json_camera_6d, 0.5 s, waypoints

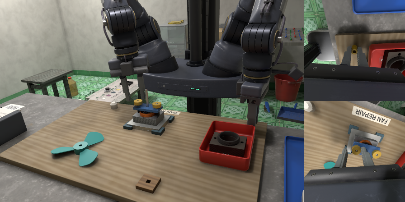R -50 -16 747, 16 92 36, 98 -11 -15, 36. L 278 54 673, 9 91 40, -55 38 -74, 15. Base. Camera 386, -9 -91 -40
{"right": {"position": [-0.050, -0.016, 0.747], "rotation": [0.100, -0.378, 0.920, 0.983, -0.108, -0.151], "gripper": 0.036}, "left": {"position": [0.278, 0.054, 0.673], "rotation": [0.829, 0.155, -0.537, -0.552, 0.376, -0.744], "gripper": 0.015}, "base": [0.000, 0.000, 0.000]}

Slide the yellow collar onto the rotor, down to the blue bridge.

{"right": {"position": [-0.044, -0.011, 0.744], "rotation": [-0.889, -0.028, 0.458, 0.431, -0.392, 0.813], "gripper": 0.036}, "left": {"position": [0.278, 0.054, 0.672], "rotation": [0.829, 0.154, -0.537, -0.552, 0.374, -0.745], "gripper": 0.000}, "base": [-0.001, -0.001, 0.000]}
